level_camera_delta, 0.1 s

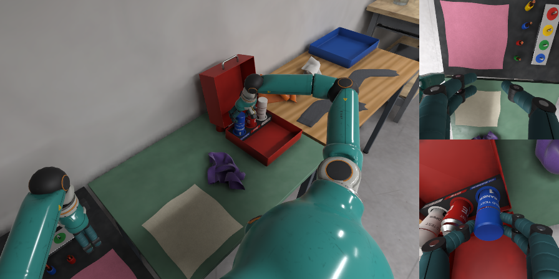R 115 817 962, -14 94 32, -91 0 -42, 36, tips 0 -28 145, 12 24 146, -12 25 147. L -341 711 357, 1 100 0, -69 1 73, 39, tips 0 29 146, 12 -28 147, -12 -28 147. Base. Camera 948, -2 70 71, 100 2 0

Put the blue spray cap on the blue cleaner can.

R500501500500500500498t500499500i500501500m500501500 L500499500500500500501t500500500i500500500m500500500 B500500500
